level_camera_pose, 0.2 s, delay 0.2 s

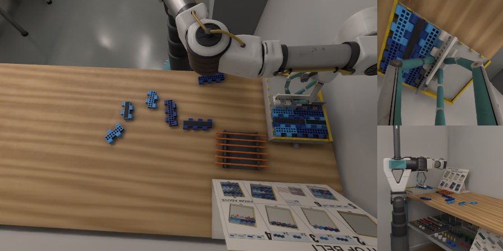R 401 590 333, 0 100 -1, 5 1 100, 24, tips 0 -23 199, 14 8 199, -13 8 199. Base. Camera 682, 0 94 34, 100 0 0
R600647333500600499505501600024t500500500i500500500m500500500 B500500500

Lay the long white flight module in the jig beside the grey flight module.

R601650333500600499505501600009t500511497i484490493m514491495
